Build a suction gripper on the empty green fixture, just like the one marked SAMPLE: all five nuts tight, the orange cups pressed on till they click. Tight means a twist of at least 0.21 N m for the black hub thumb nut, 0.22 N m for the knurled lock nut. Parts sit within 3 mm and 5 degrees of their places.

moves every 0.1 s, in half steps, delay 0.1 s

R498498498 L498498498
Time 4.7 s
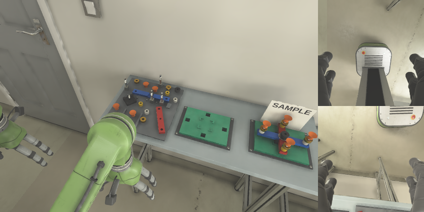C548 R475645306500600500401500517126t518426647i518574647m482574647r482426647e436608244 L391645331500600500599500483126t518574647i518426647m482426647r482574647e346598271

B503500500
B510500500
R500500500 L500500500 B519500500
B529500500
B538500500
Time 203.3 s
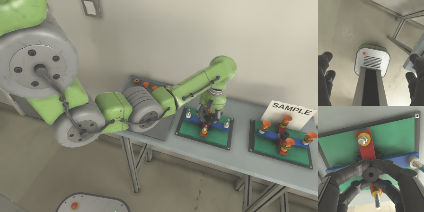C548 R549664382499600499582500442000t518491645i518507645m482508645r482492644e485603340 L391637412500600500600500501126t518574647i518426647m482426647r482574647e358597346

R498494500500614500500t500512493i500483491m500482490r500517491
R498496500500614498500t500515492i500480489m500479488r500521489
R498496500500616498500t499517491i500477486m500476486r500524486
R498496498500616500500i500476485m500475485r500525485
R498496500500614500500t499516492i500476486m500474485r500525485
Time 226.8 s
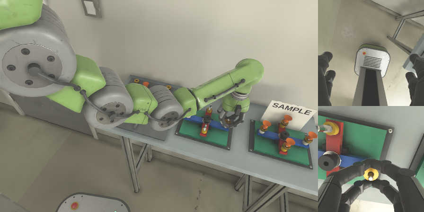C548 R568662375500600499599500483002t519490646i518508645m482509645r482493645e499603342 L391637412500600500600500501126t518574647i518426647m482426647r482574647e358597346

R496498499t500496500m500506501
R496498499500492500500i500502501m500501501r500498501
R496498499500454500500t500501500i500499500m500499500r500501500
R498498498500412500500t500501500
R498498498500390500500
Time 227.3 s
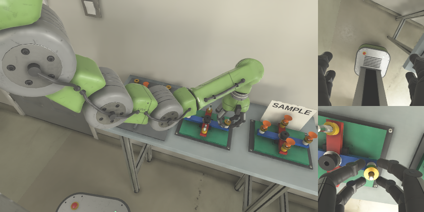C548 R568661375500600499600500495018t518484646i518517647m482516647r482483647e499603342 L391637412500600500600500501126t518574647i518426647m482426647r482574647e358597346

R498498498500384500500i500499500
R498498498500384500500
R496498497500384500500
R498496500502384500500
R496498499502384500500
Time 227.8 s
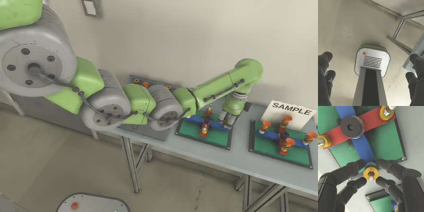C548 R568661375501600499558500582016t518484647i518516647m482516647r482484647e498602342 L391637412500600500600500501126t518574647i518426647m482426647r482574647e358597346

R496498497500386500500
R498496498500386500500
R498496498500384500500
R498498498500384500500
R498498498500386500500
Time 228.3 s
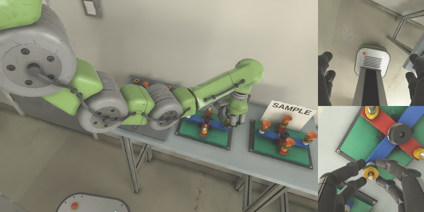C548 R568661375500600500450500587016t518484647i518516647m482516647r482484647e498601341 L391637412500600500600500501126t518574647i518426647m482426647r482574647e358597346

R498498500500386500500
R498498500500384498500
R496498499500384498500
R496496497500384500500
R496498497500384500500
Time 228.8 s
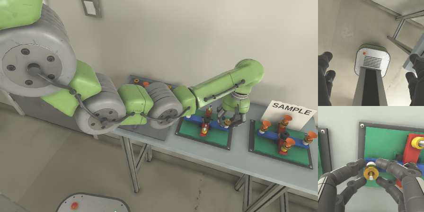C548 R568661375500600501401500512016t518484647i518516647m482516647r482484647e498600341 L391637412500600500600500501126t518574647i518426647m482426647r482574647e358597346

R498498498500384500500
R498498498500386500500
R498496500500386500500
R498496500500384500500
R498498500502384500500
